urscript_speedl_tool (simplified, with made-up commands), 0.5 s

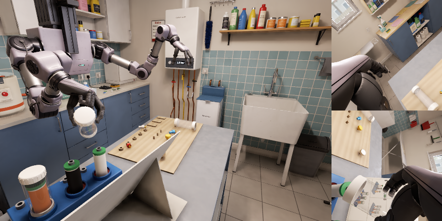R -256 217 512, 22 85 -49, 91 0 41, 51, tips 14 12 124, 23 78 125, 5 78 125, -12 43 56, -28 41 51. L 98 73 1109, 0 100 0, -82 0 57, 96, tips 15 12 123, 26 -105 124, 5 -106 125, -16 -106 122, -40 -102 103. Base. Camera 496, 0 33 94, 100 -1 0

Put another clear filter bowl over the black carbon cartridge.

right: speedl(in_tool([-0.007, -0.029, 0.007, -0.11, -0.34, -0.14]), a=5)
right: rq_move(159)
right: set_thumb([0.000, 0.000, 0.000])
right: set_index([0.000, 0.000, 0.000])
right: set_middle([0.000, 0.000, 0.000])
right: set_ring([0.000, 0.000, 0.000])
right: set_little([0.000, 0.000, 0.000])
left: speedl(in_tool([0.000, 0.000, 0.000, 0.00, 0.00, 0.00]), a=5)
left: rq_move(0)
left: set_thumb([0.000, 0.000, 0.000])
left: set_index([0.000, 0.000, 0.000])
left: set_middle([0.000, 0.000, 0.000])
left: set_ring([0.000, 0.000, 0.000])
left: set_little([0.000, 0.000, 0.000])
set_base([0.000, -0.001, -0.001])
